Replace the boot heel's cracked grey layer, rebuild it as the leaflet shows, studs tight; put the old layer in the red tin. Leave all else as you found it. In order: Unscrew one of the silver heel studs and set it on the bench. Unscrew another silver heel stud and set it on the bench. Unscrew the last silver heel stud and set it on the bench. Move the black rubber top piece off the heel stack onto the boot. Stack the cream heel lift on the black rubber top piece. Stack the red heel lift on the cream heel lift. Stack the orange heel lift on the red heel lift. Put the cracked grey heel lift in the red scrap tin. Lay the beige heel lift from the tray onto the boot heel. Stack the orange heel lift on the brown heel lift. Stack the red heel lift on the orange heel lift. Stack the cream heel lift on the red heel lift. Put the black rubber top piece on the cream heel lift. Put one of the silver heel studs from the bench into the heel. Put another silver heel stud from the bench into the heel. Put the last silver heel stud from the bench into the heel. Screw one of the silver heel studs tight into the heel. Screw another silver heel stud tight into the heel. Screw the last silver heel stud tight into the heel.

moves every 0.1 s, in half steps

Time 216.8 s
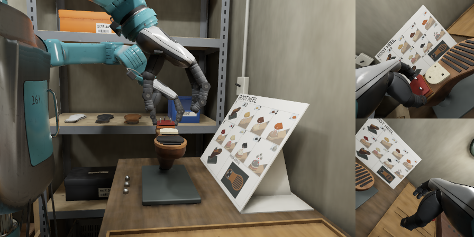C509 R498512370500600500599500514069t515505624i521589626m504589625e465475294 L491535456500600500401500488051t515487624i524421625m507421625e434476518

L500506500t500501500i500499500m500499500
Lt500501500i500498500m500498500
Lt500502500i500498500m500498500
Lt500502500i500498500m500498500
L500502500t500505500i500495500m500494500
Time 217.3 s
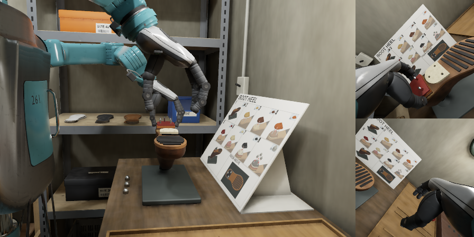C509 R498512370500600500599500514069t515505624i521589626m504589625e465475294 L491535456500600500401500488056t515489624i524418625m507419625e434477518

Lt500505500i500495500
Lt500503500
hold
L502500496
L503500490502502500500
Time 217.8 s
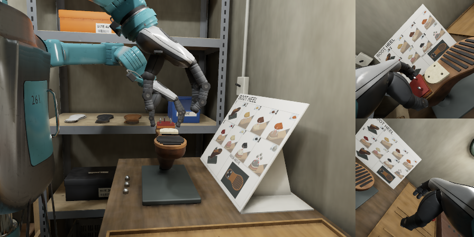C509 R498512370500600500599500514069t515505624i521589626m504589625e465475294 L492536455500600500401500488065t515493624i524413625m507413625e434477518

L505500478
L506500468500504500500e521492479
L509504459
L511508453500506500500
L509510455500506500500
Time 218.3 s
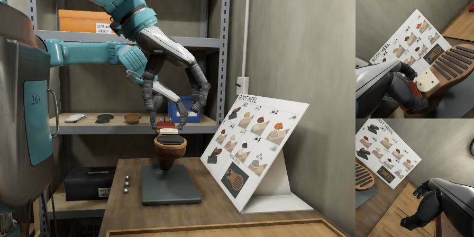C509 R498512370500600500599500514069t515505624i521589626m504589625e465474294 L493536447500600500400500491065t515493624i524413625m507413625e441476512

L508510463500504500500t500496500i500503500m500503500
L506508476500502500500t500494500i500505500m500505500
L503504486500502500500i500505500m500505500
L502502494t500495500i500505500m500505500
Lt500496500i500505500m500505500
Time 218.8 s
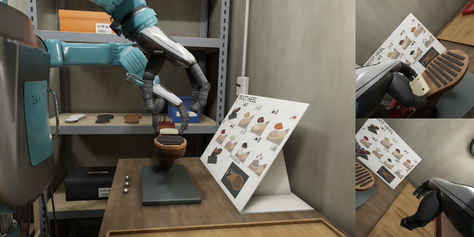C509 R498512370500600500599500514069t515505624i521589626m504589625e465475294 L495538441500600501400500493054t515488624i524419625m507418625e444478507

Lt500496500i500505500m500505500
Lt500499500i500501500m500501500
Lt500495500i499501500m500501500
Lt501491499i499503499m500502499
Lt501489499i499505500m500504499
L500496500
